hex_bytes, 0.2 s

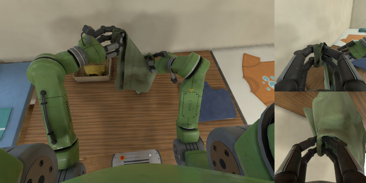R 74 489 421, -39 64 66, -80 12 -59, 1, tips 18 -9 147, 18 8 146, -18 7 146, -18 -10 148. L -66 328 393, 67 17 73, 69 22 -69, 0, tips 16 7 148, 18 -8 148, -18 -7 148, -18 10 148. Base. Head -5 62. Camera 806, 0 88 47, 100 0 0

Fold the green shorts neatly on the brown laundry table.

7FE805808800800800FFF7FE7D081780083582980083B8328007D182C800800800800800800FFF800800800800800800800800800800800800800800800800800
